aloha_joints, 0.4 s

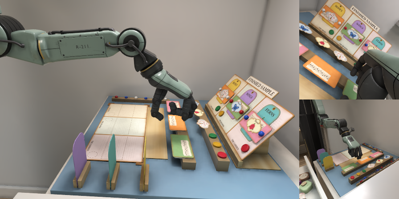R joints 18 19 77 -1 -59 1, 689 -178 93, 0 0 -100, 95 -32 0, 34, tips 21 19 137, 20 93 137, 8 53 90, -13 48 80. Torso joints 740. Camera 440 -684 378, 30 88 -37, 95 -31 4
[0.311, 0.329, 1.352, -0.010, -1.031, 0.014, 0.30, 0.021, 0.019, 0.137, 0.020, 0.093, 0.137, 0.008, 0.053, 0.090, -0.013, 0.048, 0.080, 0.740]

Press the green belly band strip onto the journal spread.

[0.252, 0.396, 1.201, -0.072, -0.942, 0.112, 0.25, 0.021, 0.024, 0.136, 0.022, 0.088, 0.135, 0.008, 0.053, 0.086, -0.013, 0.049, 0.076, 0.740]
